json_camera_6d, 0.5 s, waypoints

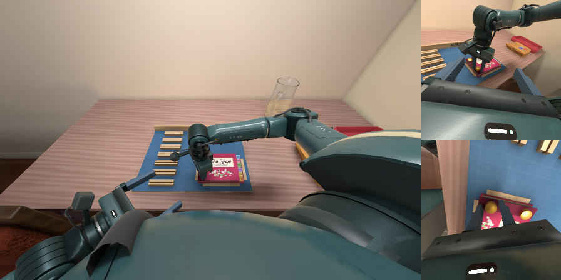R -37 132 572, -1 68 73, -45 -65 61, 35. L -122 127 360, 68 -37 63, 72 50 -49, 110. Base. Head -27 46. Camera 1332, 0 -69 -72
{"right": {"position": [-0.037, 0.132, 0.572], "rotation": [-0.895, 0.322, -0.308, -0.446, -0.655, 0.611], "gripper": 0.035}, "left": {"position": [-0.122, 0.127, 0.360], "rotation": [0.137, -0.783, -0.607, 0.716, 0.502, -0.486], "gripper": 0.110}, "base": [0.000, 0.000, 0.000], "head": [-0.466, 0.811]}

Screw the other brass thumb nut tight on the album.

{"right": {"position": [-0.036, 0.131, 0.573], "rotation": [-0.005, 0.728, -0.686, -1.000, -0.008, -0.001], "gripper": 0.035}, "left": {"position": [-0.122, 0.127, 0.360], "rotation": [0.137, -0.783, -0.607, 0.716, 0.502, -0.486], "gripper": 0.110}, "base": [0.000, 0.000, 0.000], "head": [-0.465, 0.810]}
